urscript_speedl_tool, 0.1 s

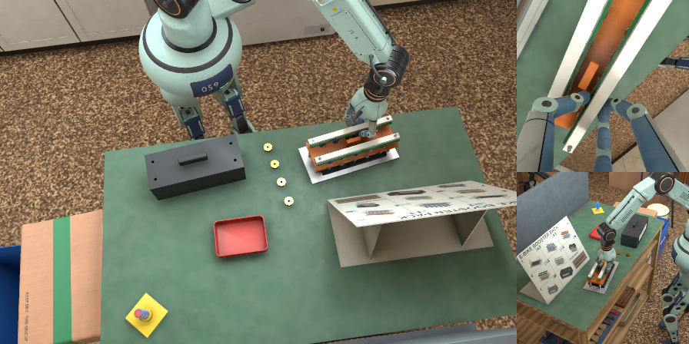R 253 998 569, -8 100 -3, -30 0 95, 11, tips 0 -29 145, 4 4 145, -5 4 145. Base. Camera 1097, -3 92 39, 100 3 0

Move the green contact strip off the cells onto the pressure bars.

speedl(in_tool([0.000, 0.000, 0.000, 0.00, 0.00, 0.00]), a=5)
rq_move(174)
set_thumb([0.000, 0.000, 0.000])
set_index([0.000, 0.000, 0.000])
set_middle([0.000, 0.000, 0.000])
set_base([0.000, 0.000, 0.00])
